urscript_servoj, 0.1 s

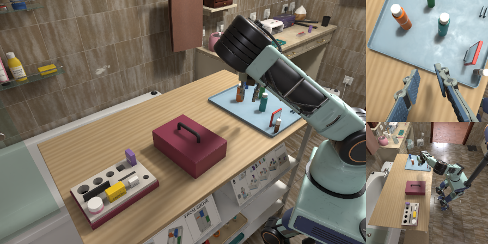R joints -29 53 -85 121 -115 -46 -13, 394 -319 149, 11 -36 -92, -97 -26 -2, 34. Torso joints 384. Base. Camera 126 610 706, 44 -67 -60, -85 -53 -3
servoj([-0.5023, 0.9285, -1.4802, 2.1125, -2.0015, -0.8094, -0.2218])
rq_move(192)
set_torso([0.384])
set_base([0.000, 0.000, 0.0000])

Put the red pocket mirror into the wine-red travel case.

servoj([-0.4563, 1.0215, -1.5444, 2.1564, -2.0586, -0.8124, 0.0324])
